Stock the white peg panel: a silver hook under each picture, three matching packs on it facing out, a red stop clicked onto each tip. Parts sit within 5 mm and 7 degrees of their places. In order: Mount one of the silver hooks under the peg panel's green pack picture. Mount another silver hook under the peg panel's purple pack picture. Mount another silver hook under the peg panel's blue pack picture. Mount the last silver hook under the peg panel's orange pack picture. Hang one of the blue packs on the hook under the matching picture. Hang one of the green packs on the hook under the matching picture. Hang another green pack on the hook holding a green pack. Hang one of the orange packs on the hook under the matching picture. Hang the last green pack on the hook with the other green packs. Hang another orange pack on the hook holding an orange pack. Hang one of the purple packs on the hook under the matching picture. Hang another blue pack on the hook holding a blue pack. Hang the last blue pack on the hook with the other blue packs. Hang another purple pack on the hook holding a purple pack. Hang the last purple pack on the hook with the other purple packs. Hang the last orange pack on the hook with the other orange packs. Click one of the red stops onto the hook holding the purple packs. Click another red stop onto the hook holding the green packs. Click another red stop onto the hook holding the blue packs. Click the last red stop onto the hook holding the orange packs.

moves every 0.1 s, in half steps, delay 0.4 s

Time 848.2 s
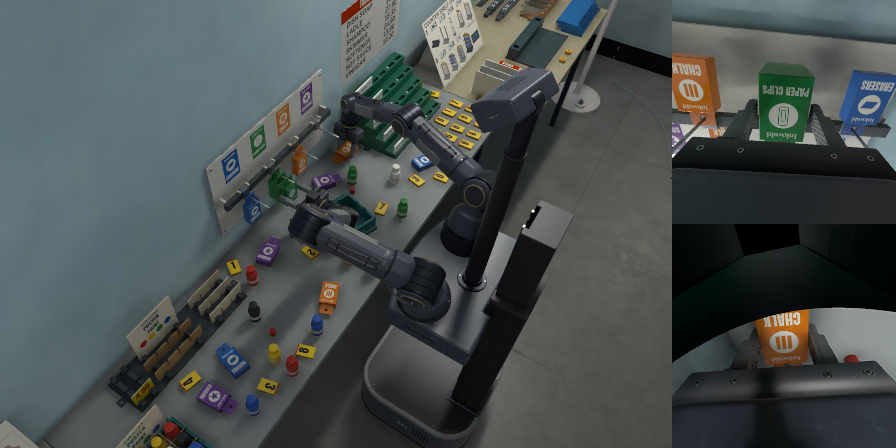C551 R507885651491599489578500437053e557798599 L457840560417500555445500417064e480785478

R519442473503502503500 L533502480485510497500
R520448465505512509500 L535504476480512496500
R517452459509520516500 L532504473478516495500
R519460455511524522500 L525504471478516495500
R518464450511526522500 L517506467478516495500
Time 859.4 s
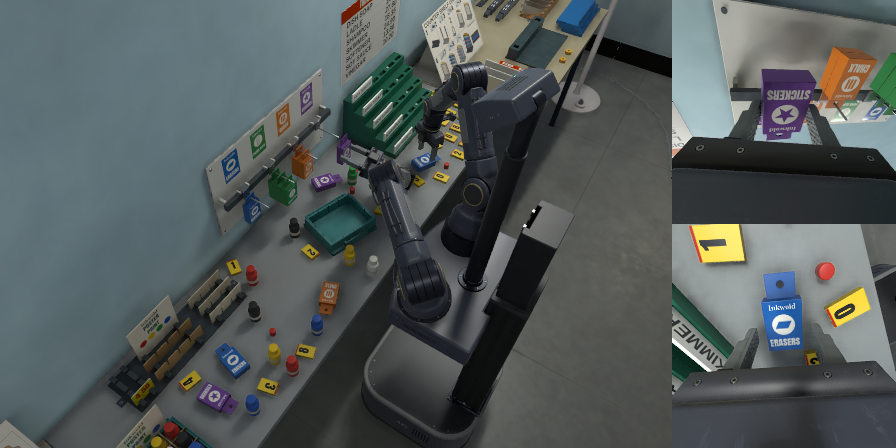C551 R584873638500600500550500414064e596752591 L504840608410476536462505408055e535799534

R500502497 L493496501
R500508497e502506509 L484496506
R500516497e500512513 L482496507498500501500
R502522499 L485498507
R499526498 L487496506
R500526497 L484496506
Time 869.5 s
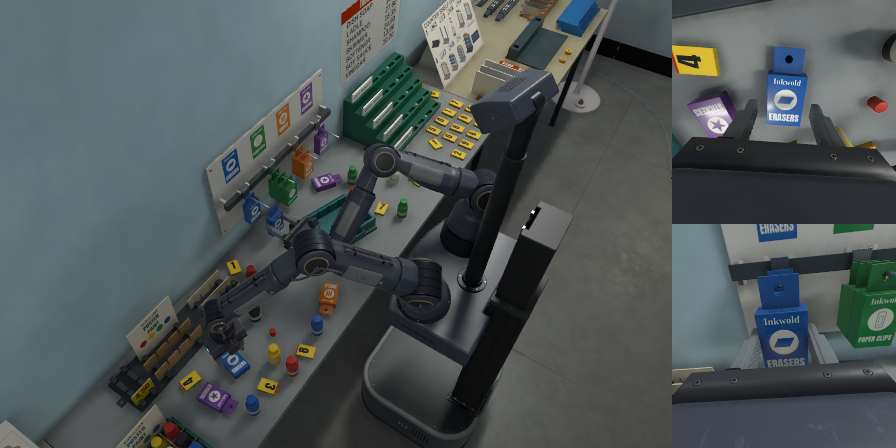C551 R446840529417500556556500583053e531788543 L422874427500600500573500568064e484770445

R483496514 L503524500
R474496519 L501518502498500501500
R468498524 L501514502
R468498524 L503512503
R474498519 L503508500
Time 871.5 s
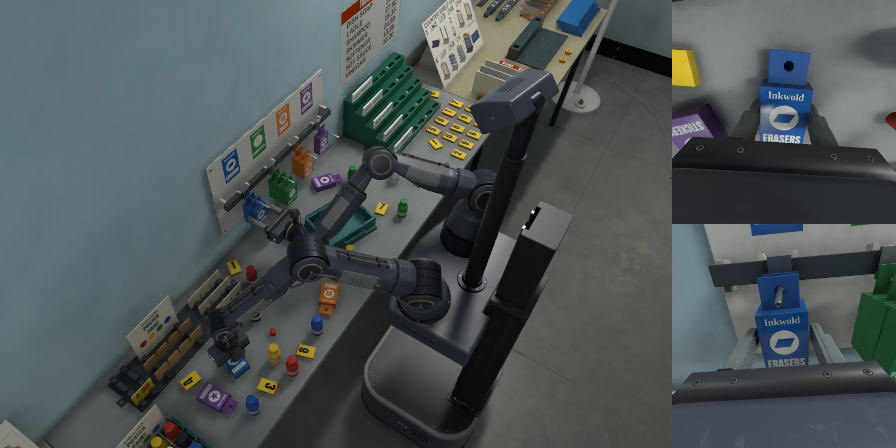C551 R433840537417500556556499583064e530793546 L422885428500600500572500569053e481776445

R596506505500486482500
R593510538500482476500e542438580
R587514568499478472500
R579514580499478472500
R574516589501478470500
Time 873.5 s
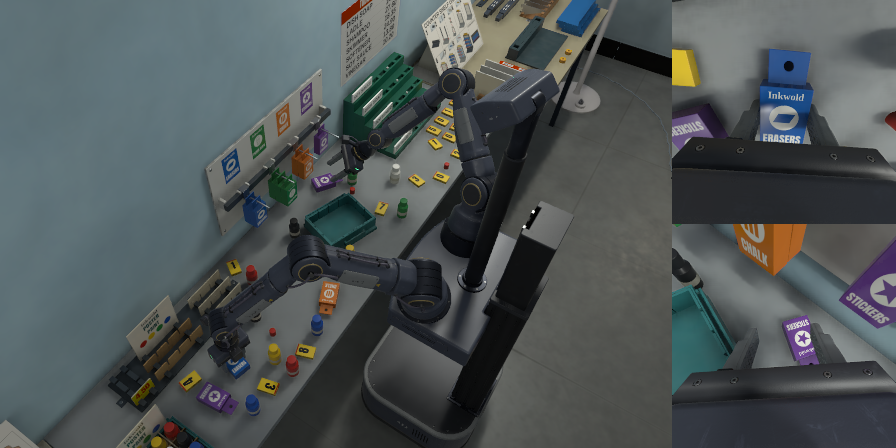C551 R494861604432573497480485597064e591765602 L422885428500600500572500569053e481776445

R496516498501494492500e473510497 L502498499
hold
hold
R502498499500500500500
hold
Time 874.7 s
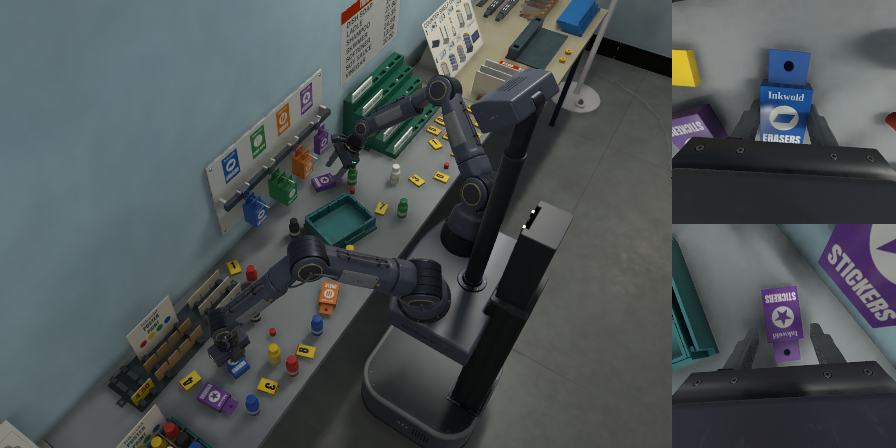C551 R493873612448584488464491593064e583773605 L422885428500600500572500569053e481776445

R492516499
R496510498
hold
hold
R502498499500500500486
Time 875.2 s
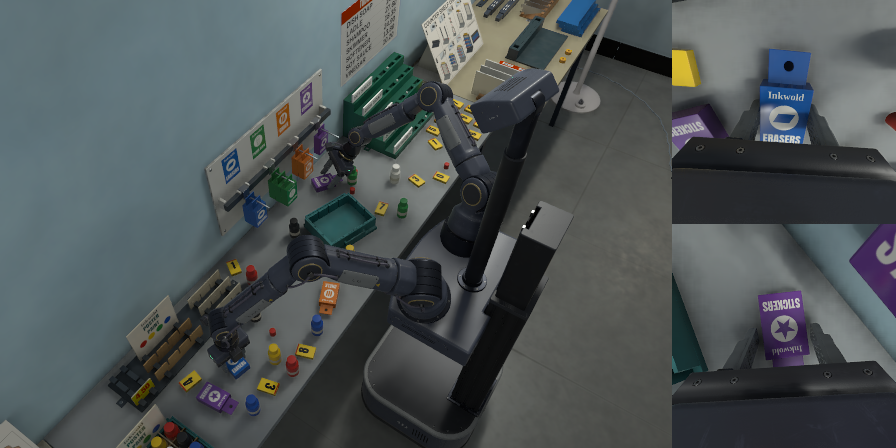C551 R487882610448584488464491593064e576781606 L422885428500600500572500569053e481776445

hold
hold
hold
hold
hold
hold
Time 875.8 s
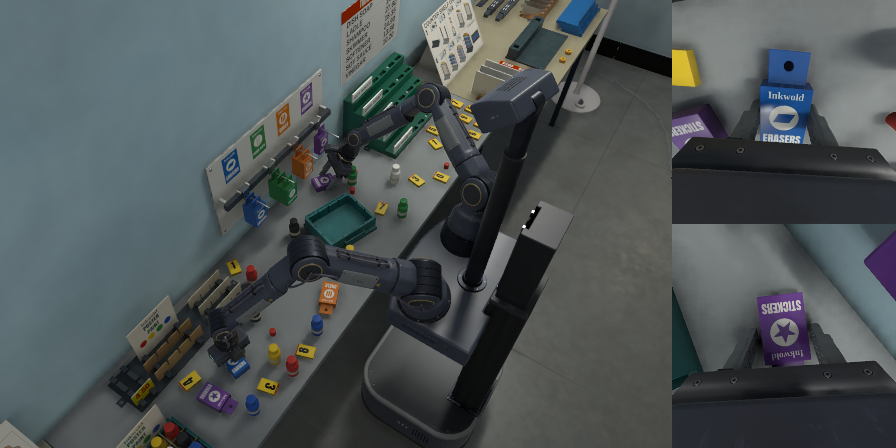C551 R487883610448584488464491593056e575781606 L422885428500600500572500569053e481776445

R504496502 L503490500
R507490502 L503480500
R511482504505494503500 L501464502500498503500
R515476503512488505500 L501450504500496506500
R517472504519480507500 L502440511500492513500
R517470504523476509500 L503434519498488520500
R515470503526474509500 L505438530500486524500e545438525
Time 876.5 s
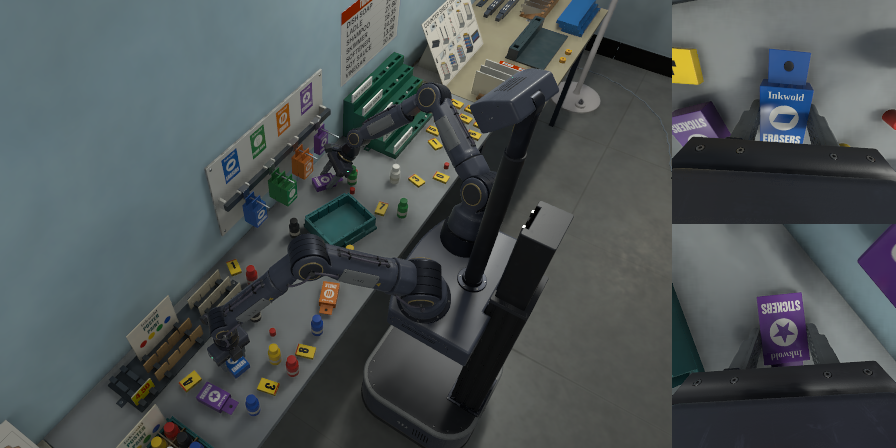C551 R487882610448584488464491593054e576781606 L422883428500600500572500569053e481775445

R515470503529472509500 L505440540499484527500
R514470501529472509500 L508448546501484528500
R514468501529474509500 L509452550501486528500
R514468498529474507500 L511458553501488528500
R514468498529474507500 L514460556501490528500
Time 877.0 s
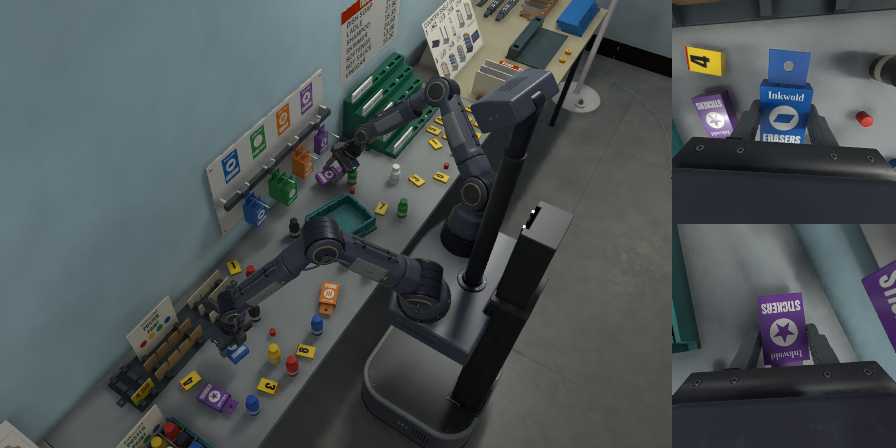C551 R491874611443582495446468578054e583774605 L423866434482598499563513576053e493759449

R513468497529474507500 L515466558502490530500
R513468497531476505500 L517468559502492530500
R513470497531476505500 L518472561503494531500
R513470497531476505500 L518474561505496530500
R513470497532476504500 L521476561505498530500
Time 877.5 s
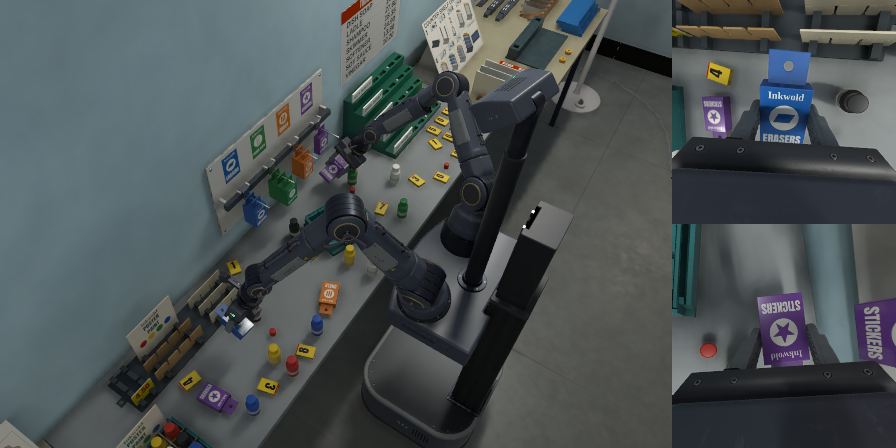C551 R494867611439579501434448555054e587768603 L425857447459591496551526582053e503749454

R513468497531476502500 L521478561505498530500
R515470495531476502500 L522480563508500530500
R515470495533476501500 L523480564510504531500
R513470494533478501500 L525482563512506529500
R513468494533478501500 L525484566513508528500
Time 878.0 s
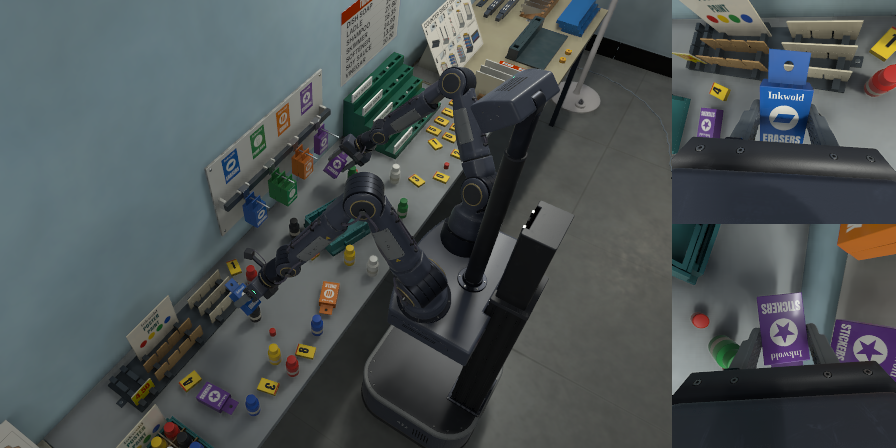C551 R498859611434575510427434518054e590758596 L430849464434575497537535586053e515742468

R515470493534478500500 L526484567513508528500
R515470493534478500500 L528484566515510527500
R515470493534478500500 L528486566518512524500
R515470493534480500500 L528488566520514523500
R516470491536480499500 L528488566518514521500
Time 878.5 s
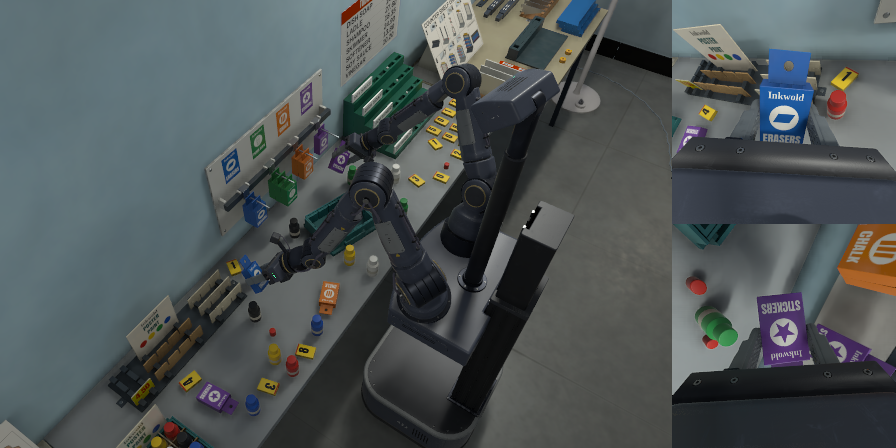C551 R501852610431571516427432487054e590751588 L436845480418557507532535588053e519741472

R516472491534480497500 L529490567520514520500
R518472490534480497500 L530490569521516519500
R516474489534482497500 L529492567523516517500
R517476486536482496500 L527492569523516515500
R515480487534482494500 L524492569525516513500
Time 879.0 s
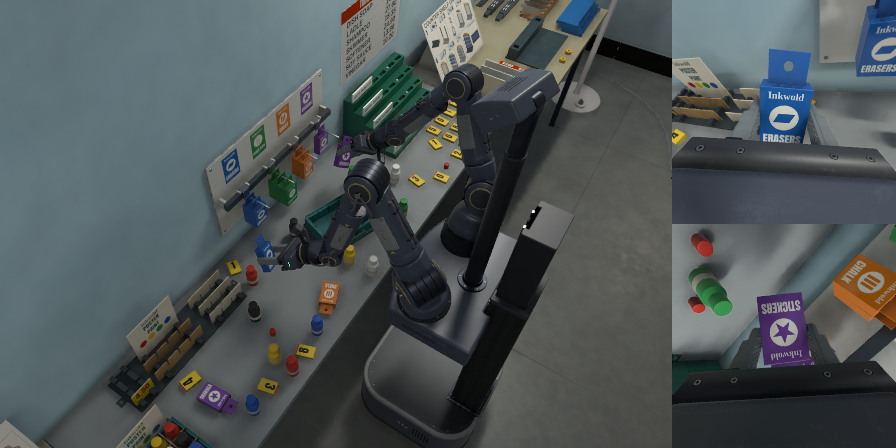C551 R505844607428565525433445450054e588742572 L444842499410535526536527589053e516746481

R503494495534482494500 L516492568525516513500
R488506505534482494500e451510474 L506494566525516513500
R479508510534484494500e442514476 L497496555525516510500
R481502511534486494500e449514475 L490496540525516508500
R487498509530488495500e459512477 L488494526519512507500
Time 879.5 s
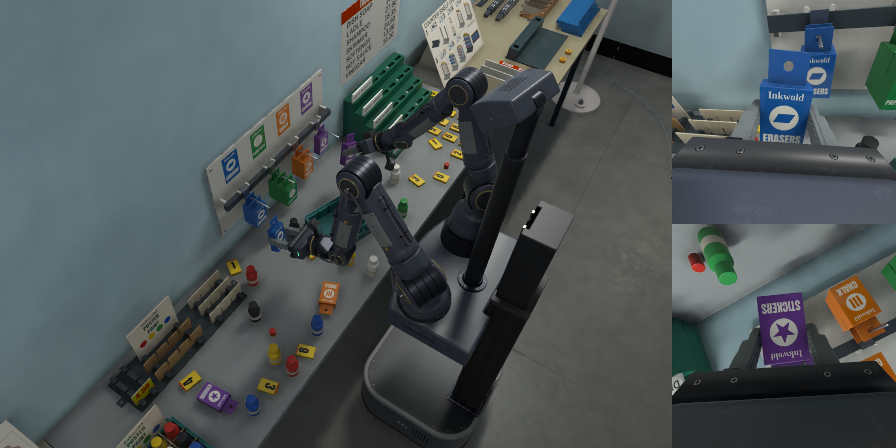C551 R508838605426559531441465427054e588738562 L450841516411518542545514588053e512752489

R492498507523490496500e472510482 L490496513512508505500
Re484506490 L497496505507504502500
L500498500
hold
hold
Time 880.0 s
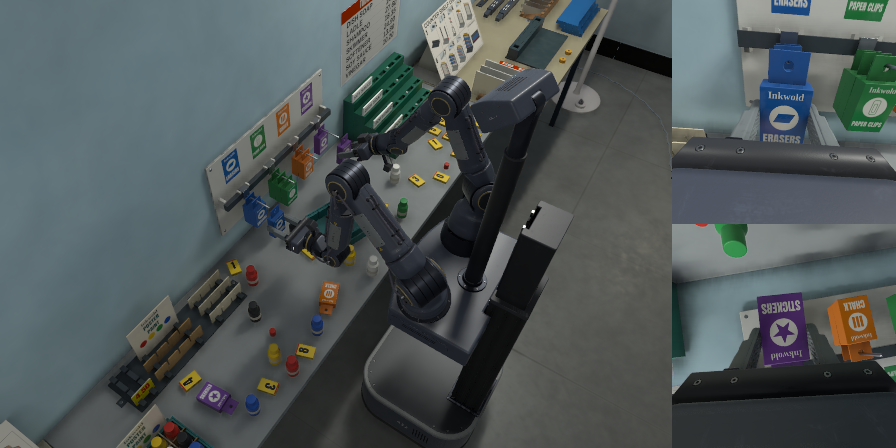C551 R504840608424553538451491413054e576741556 L448840527416501555555501584053e505761495

hold
hold
R500498497
hold
R500498497
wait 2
R495498504503498500500 L494498502
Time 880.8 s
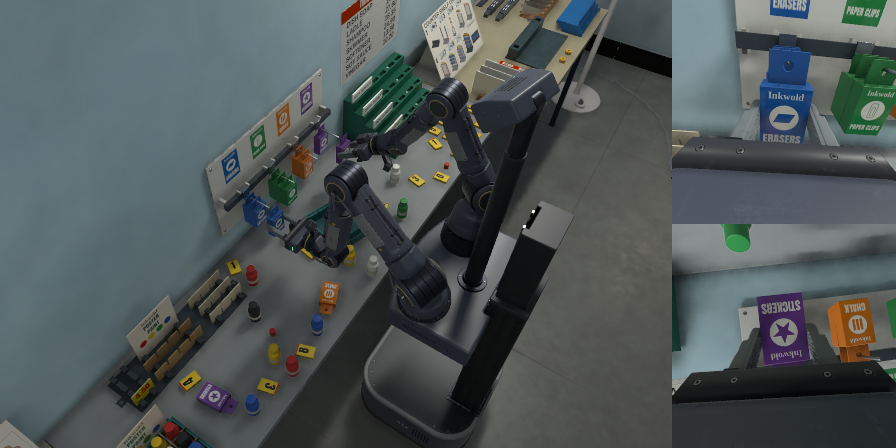C551 R503840608424553538452494413054e574741554 L448840528417500556556500583053e504762495

R488498508 L485498507
R485498510 L484500509
R487498509 L488500508
R488498508 L490498506
R488498508 L490496506
R482498513 L488498508
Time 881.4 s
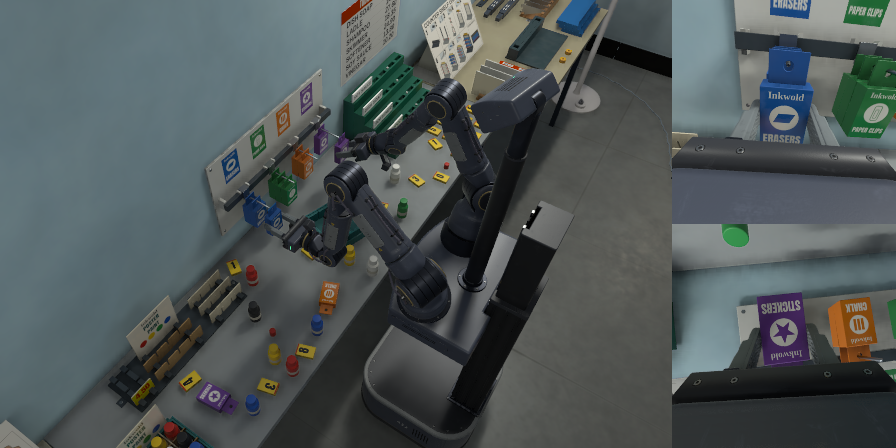C551 R501840609424552538453495412054e572742555 L445840529417500556556500583053e504762495

R473496518 L488498508
R466496521 L487498509
R466498521 L488498508
R473498518 L488500508
R482500513500500500510 L490500506500500500511
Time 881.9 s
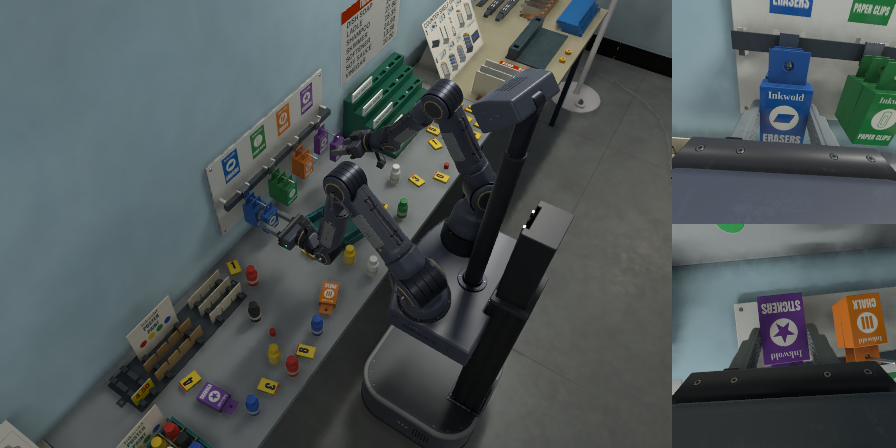C551 R496840613424552538453495412054e570744557 L442840531417500556556500583053e503762495

R491500505 L495500504
hold
hold
hold
hold
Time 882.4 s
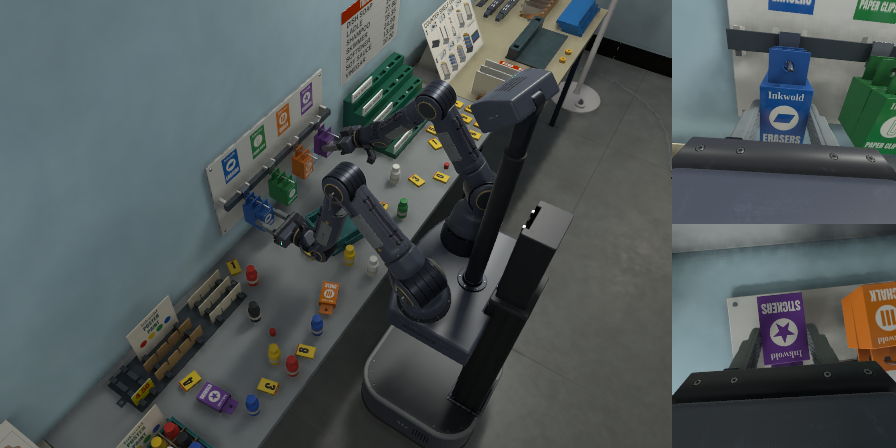C551 R489840617424553538453495412064e567747559 L439840533417500556556500583053e503763495

R504498499 L503498497
R512498492 L513498491
R527498482 L527498479
R545500464496502498500 L543500458496496498500
R560500444490506498500 L550502436488492495500
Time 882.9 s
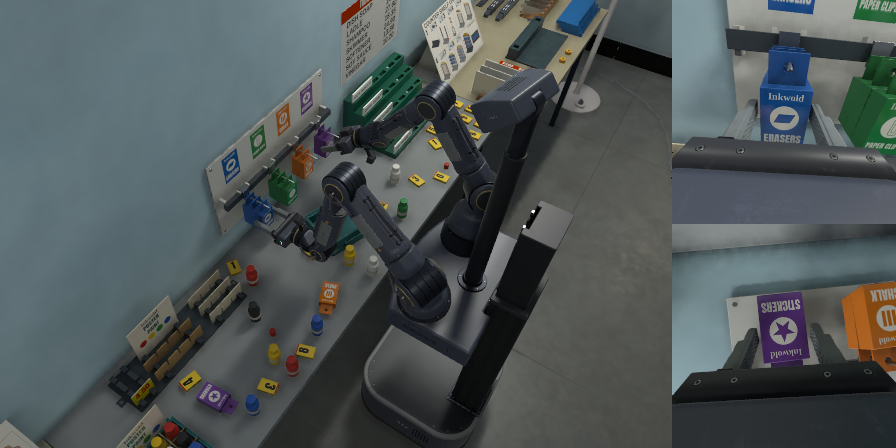C551 R489840617424553538453495412064e567747559 L439840533417500556556500583064e503763495

R557502422482510494500 L532504412479486491500
R544506404477512491500 L505506395475480487500
R528510394472516489500 L482508389473478484500
R517510393471518488500 L470510391473478481500e518460448
R508510393471518488500 L463510392476478478500e518462448
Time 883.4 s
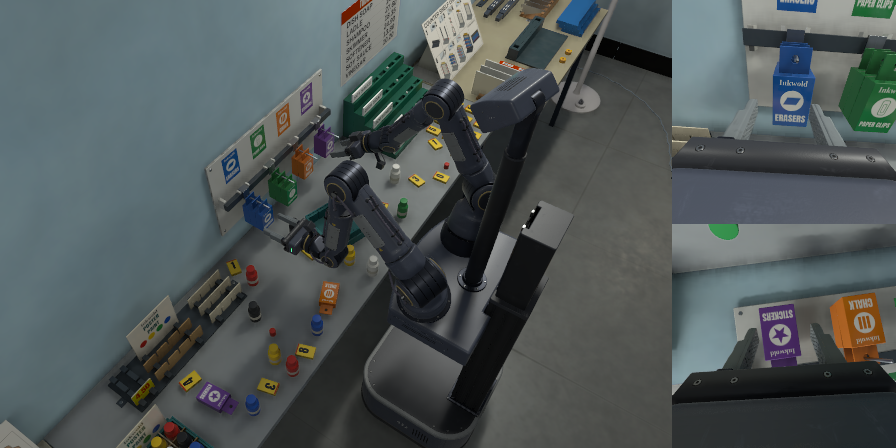C551 R501840606426557537449490414064e574741553 L448841521414507551551505586064e505758491

R505512393474518488500 L461510393479478479500e518466448
R501512394474518488500 L461510393479478476500
R498512393474518488500 L463512395481480474500
R494512392475520487500 L463512395484480472500
R493514393477520488500 L463514395485480470500
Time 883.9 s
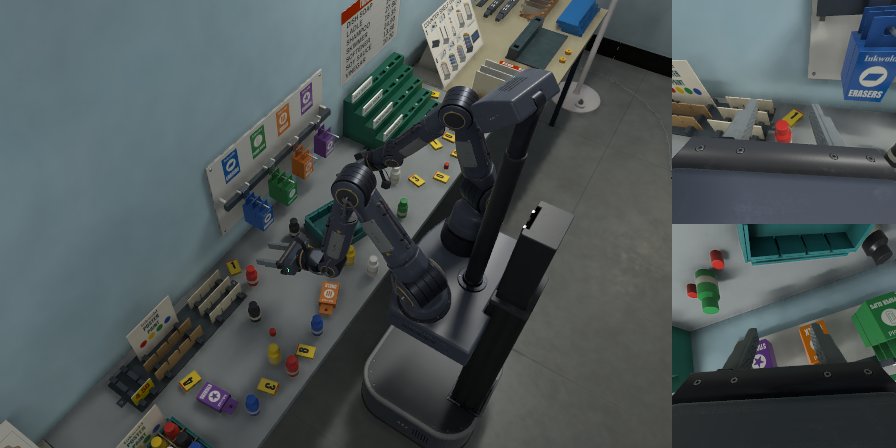C551 R505843578438572532435476428064e579737535 L440843492410532529536518592064e509748477

R491514392477522488500 L463514395485482468500
R491516394478522487500e494520431 L465516398489484465500
R490518393479522484500e490526433 L468518398490486464500
R488518394478522487500e489528441 L468520398493488464500
R489518404481522487500e487528451 L473518404496492464500
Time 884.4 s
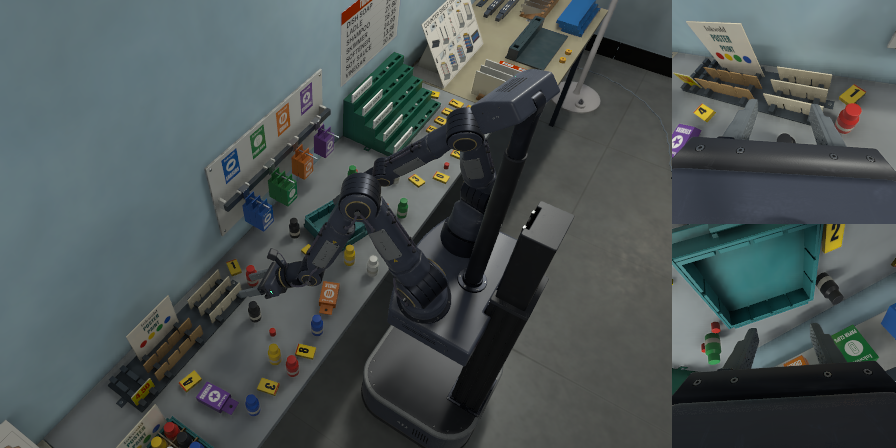C551 R503847550452584525421470447064e580739517 L429847465418557507525524594064e512743464

R489518407483522486500e482530455 L475516406497494466500
R487520405483522486500e478534456 L476518407497496466500e476532410
R486524404483522486500e475540458 L477522406497498463500e467542428
R484530401481524484500e469546458 L479526405500502460500e459552437
R484532401484524485500 L481528403502504462500
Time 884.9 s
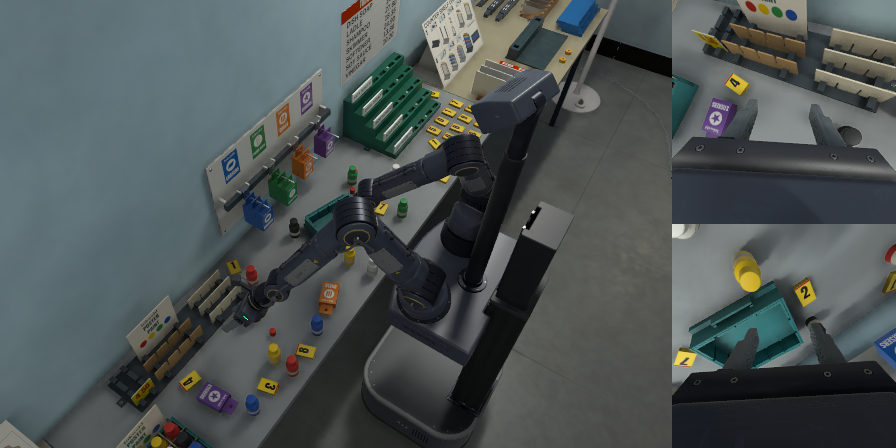C551 R499852524467593518408474470064e577747501 L420852440440580497524522594064e508746443

R483538404486526483500 L482534405502508462500
R486544410486526483500 L483540409500510463500
R489550425486526483500 L486548420501512465500
R493554443487526482500 L494552434501512465500
R497546466490520485500 L500544460499512472500
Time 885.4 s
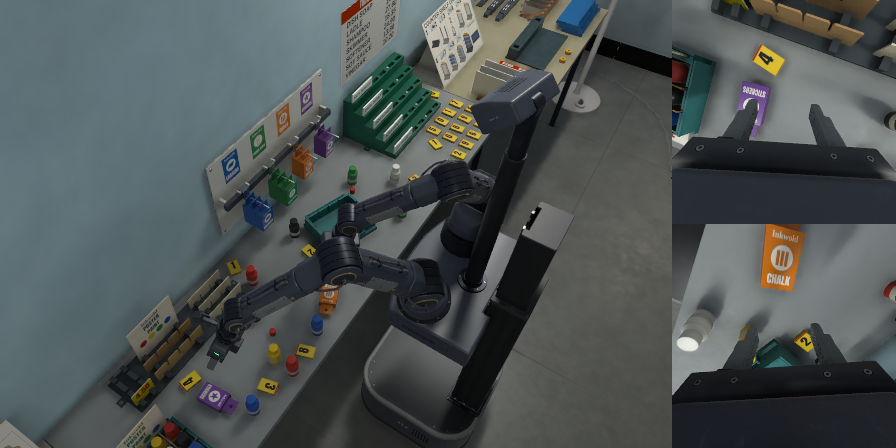C551 R495859500482598510402483492064e571756492 L414859417467594497531514594064e499756430

R501534483491516489500e472534498 L503532482500510479500
R505516496495510494500 L506514495501506489500
L504504499
hold
hold
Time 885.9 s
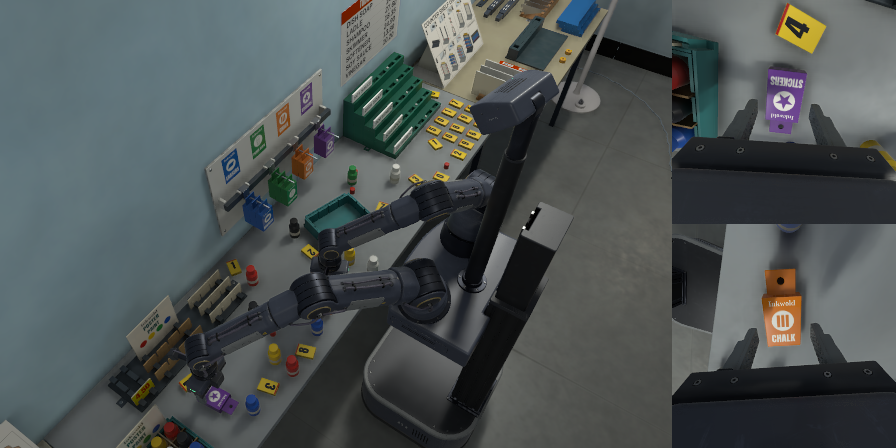C551 R492872485498600502401498514064e560770488 L412871401496600500544502590064e485781422

hold
hold
hold
R503498503 L504496502
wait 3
R503512500 L504512502
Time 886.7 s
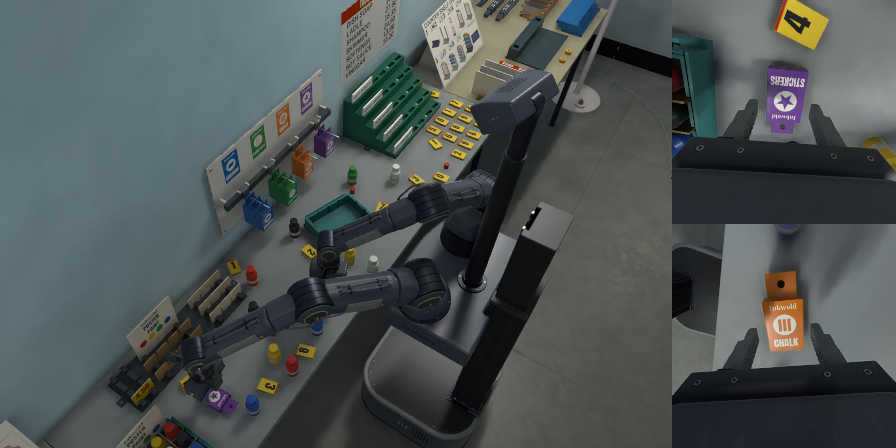C551 R492873485500600500402500517064e558772487 L412873400499600500545500589064e483786422

R501524502 L504526502
R501536502 L506538500499500498500
R501540502 L506542500
R503538503 L506538500
R501528502498500501500 L506530500
R503520500 L504516499500500500500
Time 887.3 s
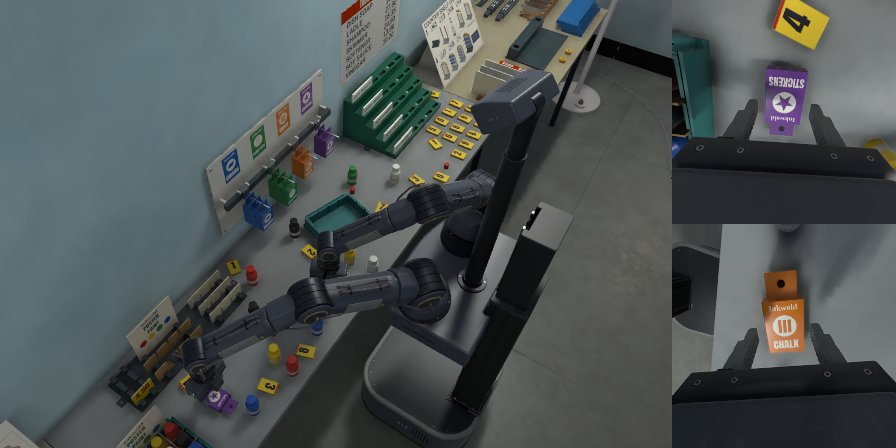C551 R492876485500600501402500517064e557773487 L412875400499600500545500589064e482787422

R503512500 L504510502
L503504500
hold
hold
R503498500500500500486 L503496500500500500486
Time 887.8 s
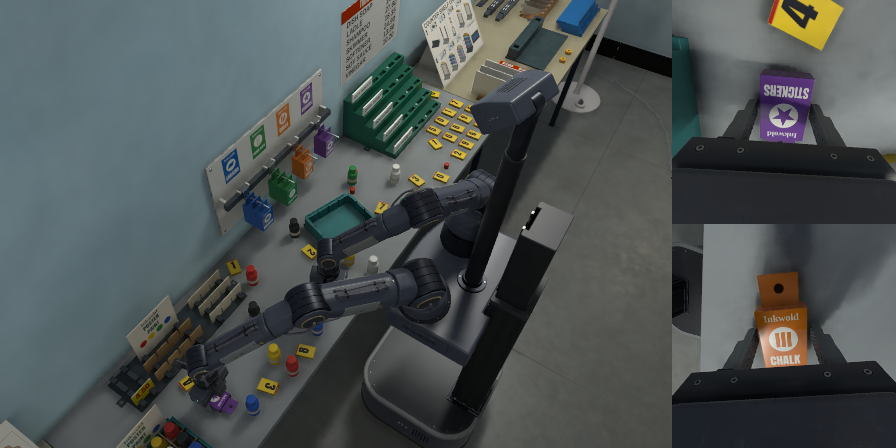C551 R492885485500600500402500517064e554778487 L413885400500600500546500589064e480792422

hold
hold
hold
hold
hold
hold
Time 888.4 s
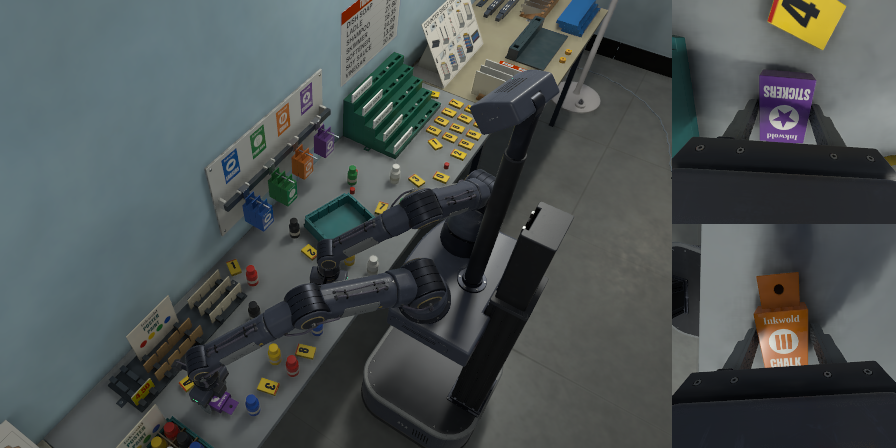C551 R492885485500600500402500517064e554778487 L413885400501600500546500589056e480792422

hold
hold
R501490502
R501480502500500503500
R500464503499502508500
R498450507499506514500e532464494
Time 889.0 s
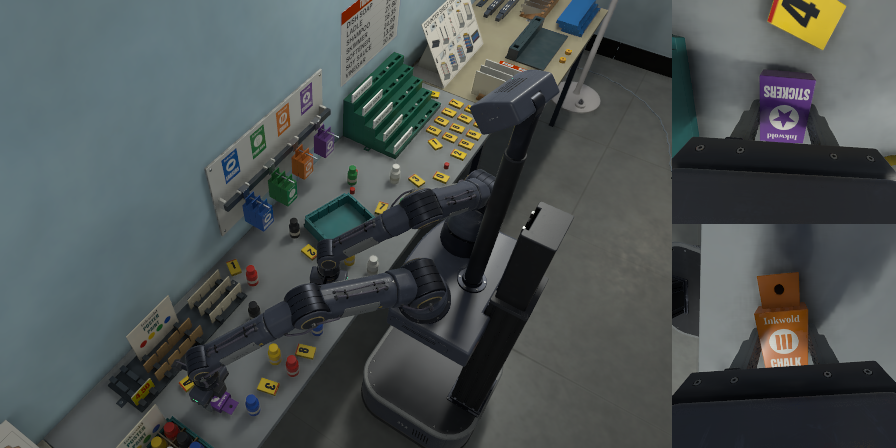C551 R492885485500600500402500517053e554778487 L413885400501600500546500589053e480792422

R496444517497512524500e540456495
R492446528495516531500
R492452536493520532500
R490456543492520531500
R492460549491522529500
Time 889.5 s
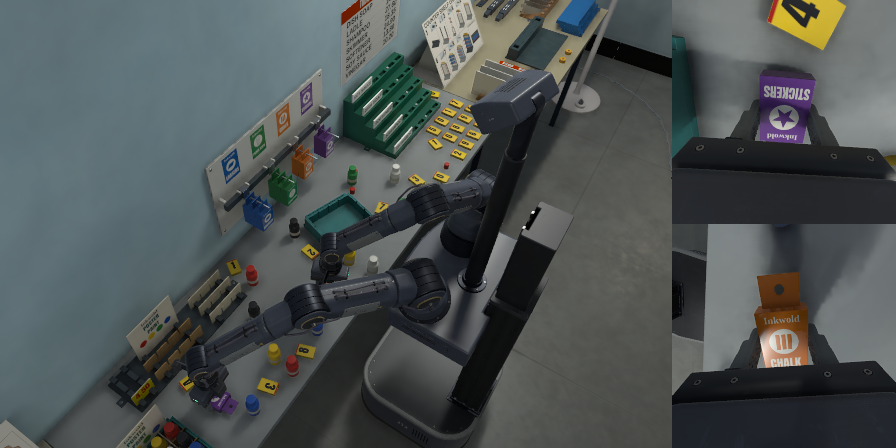C551 R491877486493600499402493520053e558773487 L413885400501600500546500589053e480792422

R493462553489524530500
R495466552488524529500
R495470552487524527500
R494472555485524526500
R497474558487524525500
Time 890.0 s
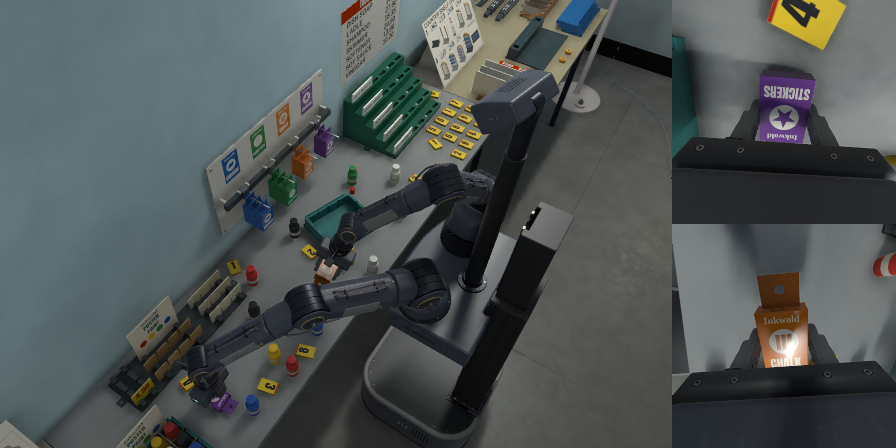C551 R489866497465594496413469539053e567759492 L413885400501600500546500589053e480792422

R498474559487524525500
R500474561484526524500
R498474559484526524500
R498476559484526524500
R501476560484526524500
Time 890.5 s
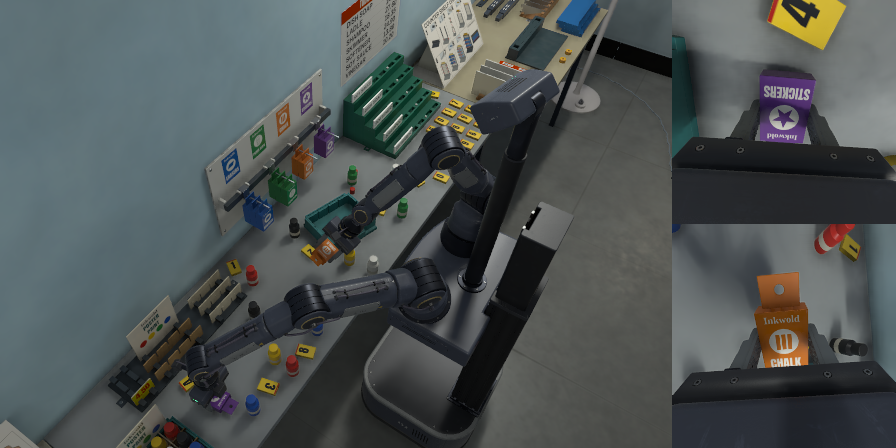C551 R487859511443582496433457561053e567748513 L413885400501600500546500589053e480792422

R502478561483526523500
R504480560483526523500
R504480563483526523500
R505480561484526524500
R506482563484526524500
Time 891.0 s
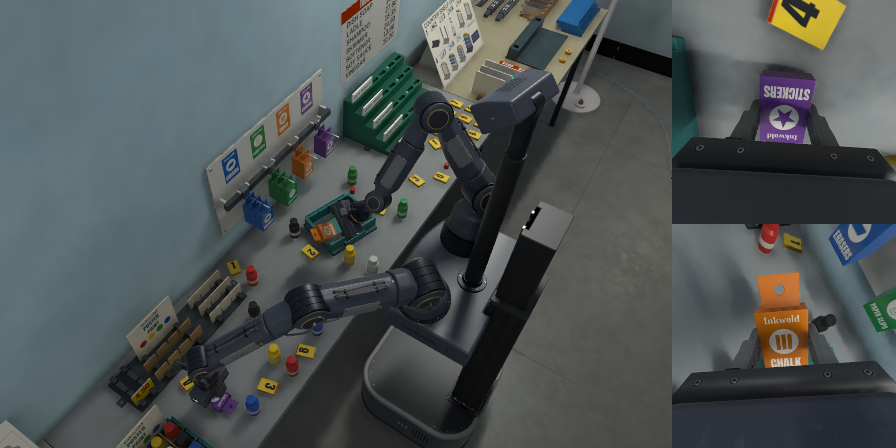C551 R487852528425566501462456581053e565746550 L413885400501600500546500589053e480792422

R506484563484526524500
R505484564485526523500
R505484564485528523500e495522541
R506484566487528525500e494524539
R506486566485526526500e492524533
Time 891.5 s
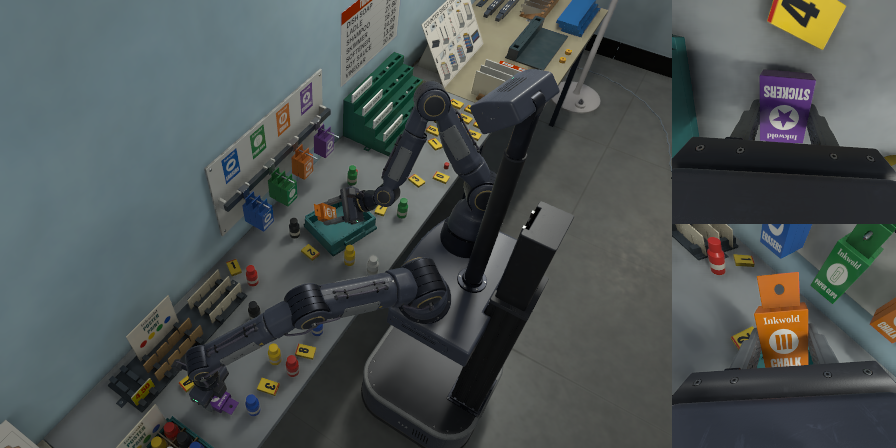C551 R487847544414550512492464593053e565750564 L413885400501600500546500589053e480792422

R506486566487526527500e489526530
R503486566489526528500
R501486565492526528500
R495486565492524528500
R492488562493524529500
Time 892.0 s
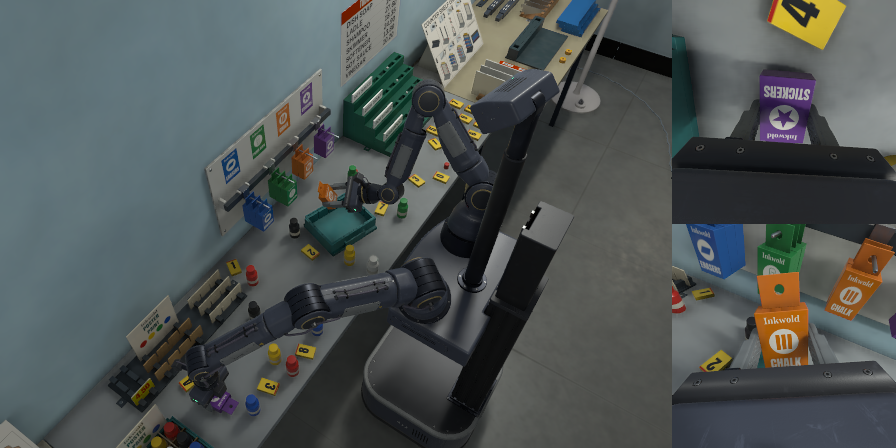C551 R488844561410533528522478595053e564755574 L413885400501600500546500589053e480792422

R486488557496524530500
R482492547498524528500
R483492530500518524500
R490494516501514520500
R498496507
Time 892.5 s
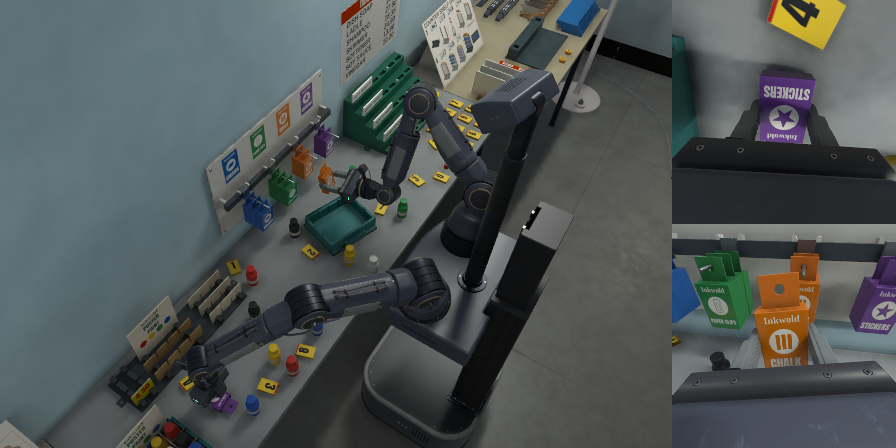C551 R486841578412512547546493589053e559764579 L413885400501600500546500589053e480792422

hold
R503498500498500501500
R503498500
hold
R501498502
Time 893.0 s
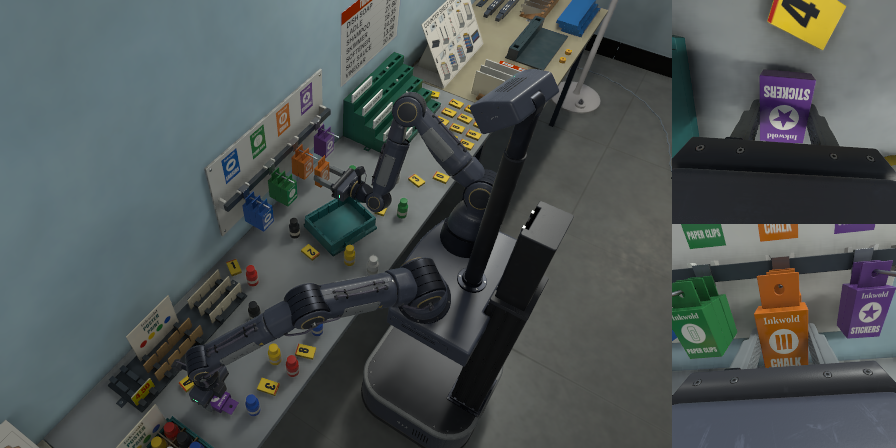C551 R484840582417500555555499583053e553770580 L413885400501600500546500589053e480792422

R495498507
R486498512
R485500513
R488500510
R489498512
R488498510
R486498512
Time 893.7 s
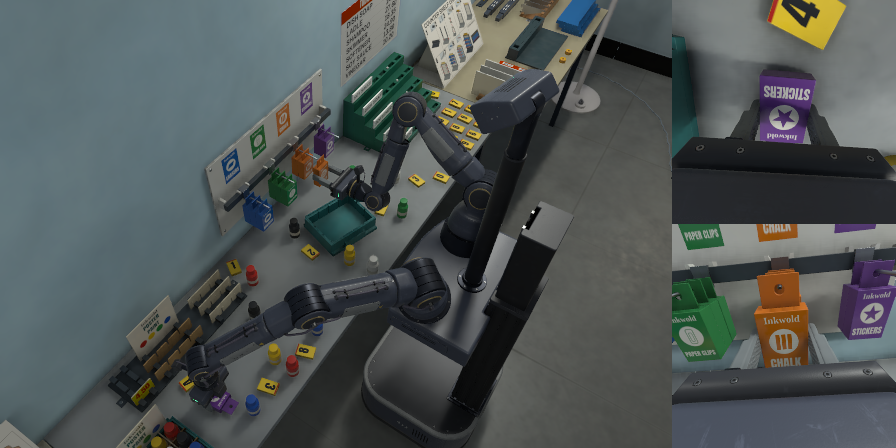C551 R482840583417500555555500583053e554771580 L413885400501600500546500589053e480792422

R484498511
R486500512
R489502509500502500511
hold
R498498501
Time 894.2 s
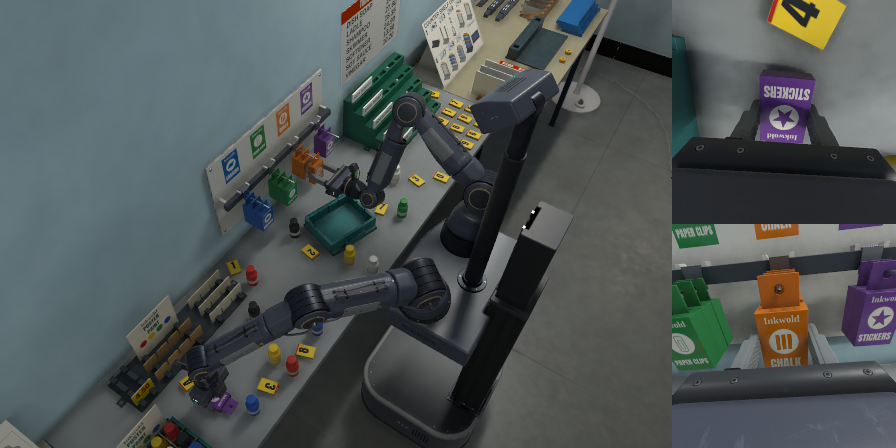C551 R477840586417500555555500583053e554771580 L413885400501600500546500589053e480792422

hold
R503498500
hold
L501494502
R506500498 L501484502
